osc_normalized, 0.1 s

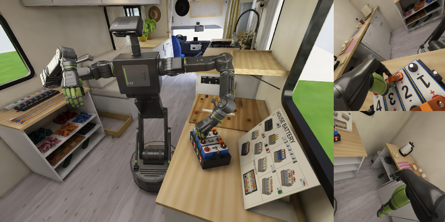R 380 -210 382, 0 -1 -100, 92 39 0, 96, tips 15 -12 123, 21 106 124, 4 106 125, -13 107 122, -28 104 102. L 384 393 128, 0 1 -100, -23 97 1, 6, tips 15 -32 124, 15 -61 125, 7 -45 63, -10 -42 56, -22 -42 51. Base. Camera 1005 282 726, -82 -10 -56, -7 100 -7

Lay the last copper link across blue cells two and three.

[0.000, 0.000, 0.000, 0.000, 0.000, 0.000, -1.00, 0.000, 0.000, 0.000, 0.000, 0.000, 0.000, 0.000, 0.000, 0.000, 0.000, 0.000, 0.000, 0.000, 0.000, 0.000, 0.000, -0.001, -0.002, 0.000, 0.000, 0.000, 1.00, 0.000, 0.050, 0.012, -0.006, -0.044, 0.013, 0.000, 0.000, 0.000, 0.000, 0.000, 0.000, 0.000, 0.000, 0.000, 0.000, 0.000, 0.000]
